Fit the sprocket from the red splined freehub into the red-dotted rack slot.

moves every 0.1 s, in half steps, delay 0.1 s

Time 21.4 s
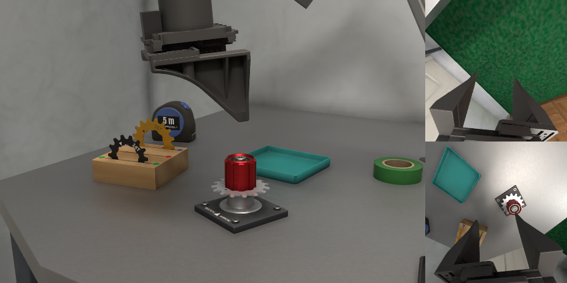C515 R505531398502600499516499401075 L529534252501600501517501401075

hold
R498500500504490501500
R494500497509476505500
R493502495513460504500
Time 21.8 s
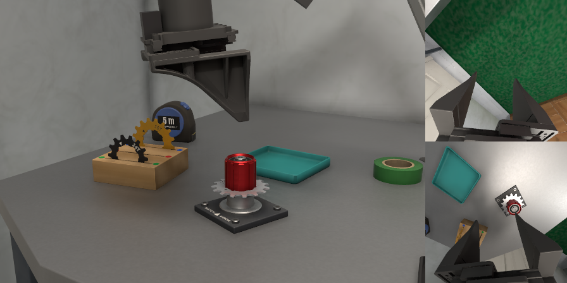C515 R505531397502600500516499401075 L529534252501600501517501401075

R495504489517446504500
R496508482518440502500
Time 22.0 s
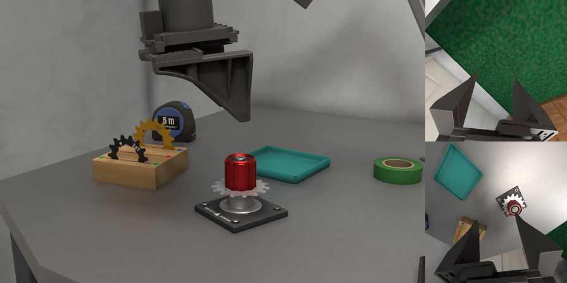C515 R505531397501600502524502403075 L529534252501600501517501401075

R496514482520436500500
R496518484522436497500
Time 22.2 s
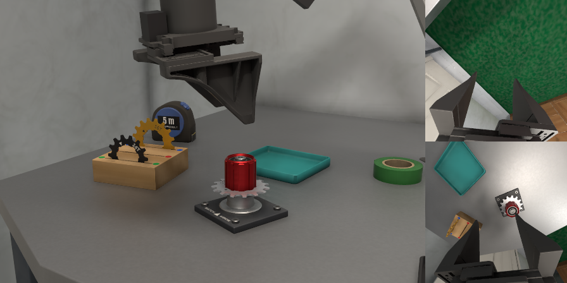C515 R505531395500600506537505407075 L529534252501600501517501401075

R496520486522436495500
R498522486523436493500
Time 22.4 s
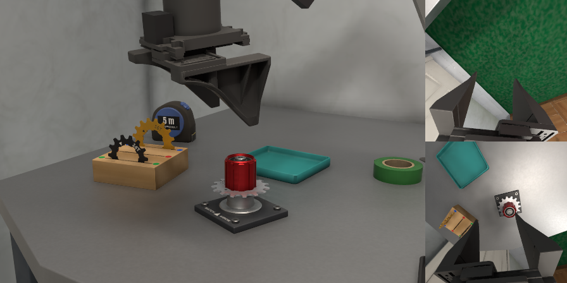C515 R505531393498600509550509414075 L529534252501600501517501401075

R498522486523438493500
R498522486525438491500
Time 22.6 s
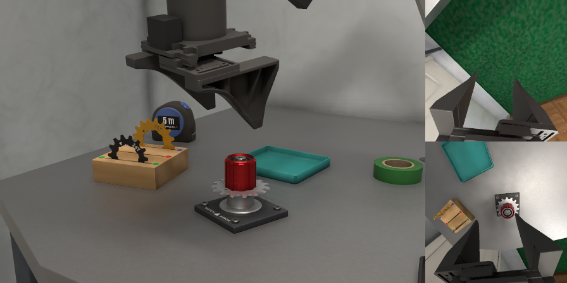C515 R505532391497599513562512422075 L529534252501600501517501401075

R499522488525438491500
R497524488527438489500
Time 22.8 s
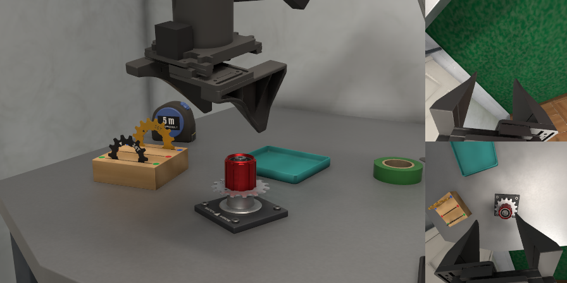C515 R506533389496598517572515432075 L529534252501600501517501401075

R499526490529438486500
R499530490529438486500
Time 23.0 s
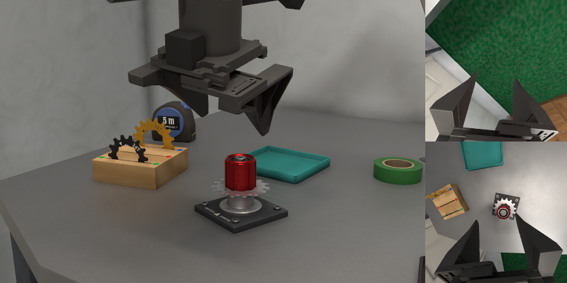C515 R506533387495598521581517443075 L529534252501600501517501401075

R499532492530438484500
R499534494530440482500
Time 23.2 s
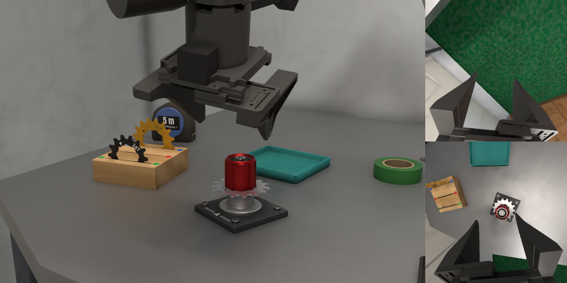C515 R506535386494596526588517456075 L529534252501600501517501401075

R498534496530442482500
R498536498532444480500
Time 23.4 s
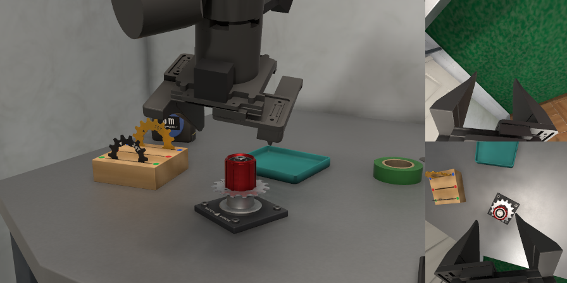C515 R507536385494595531594516469075 L529534252501600501517501401075

R498538500532444478500
R500538500530450478500
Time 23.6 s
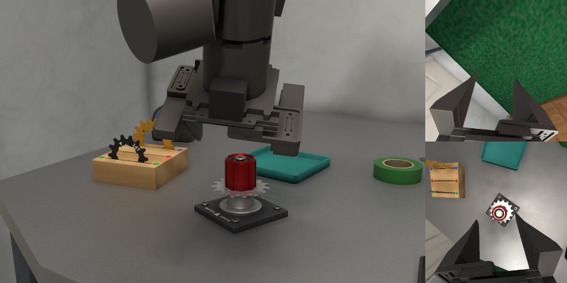C515 R507538384493593536597514481075 L529534252501600501517501401075

R500538500528456480500
R500538502522466483500
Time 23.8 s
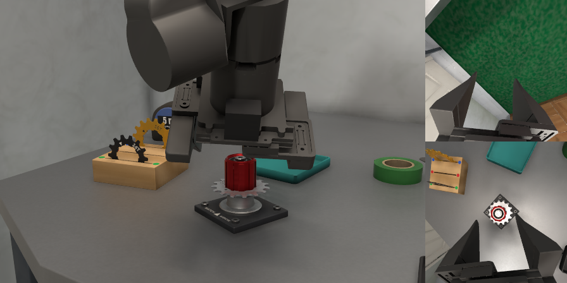C515 R507540384494591540599510493075 L529534252501600501517501401075

R500536502
R500532504
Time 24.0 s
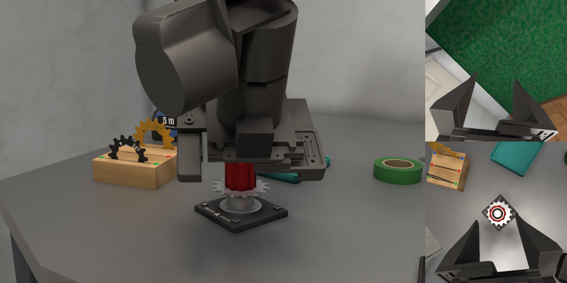C515 R508542383494590544600507501075 L529534252501600501517501401075

R500526504509492495500
R499516504
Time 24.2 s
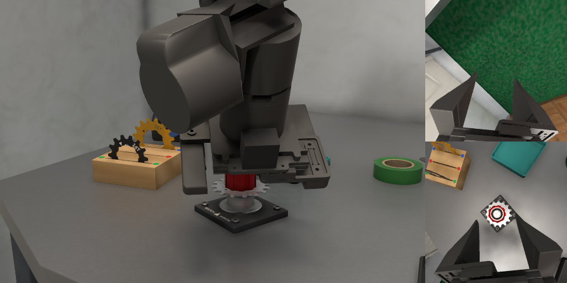C515 R508544384494589545600505504075 L529534252501600501517501401075

R498508502504498500500
hold
